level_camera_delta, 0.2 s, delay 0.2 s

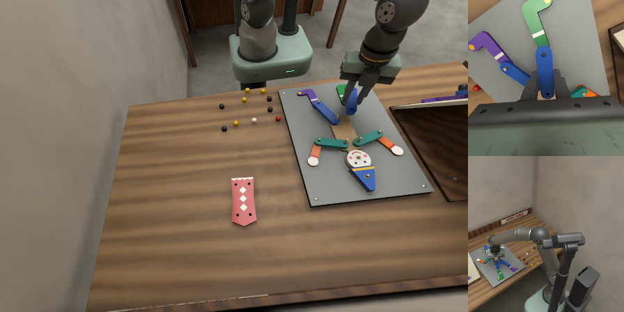R 279 444 424, 0 100 0, 96 0 -28, 24. Camera 517, -8 86 51, 100 9 0

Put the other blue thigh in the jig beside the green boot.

R499515500500499500477
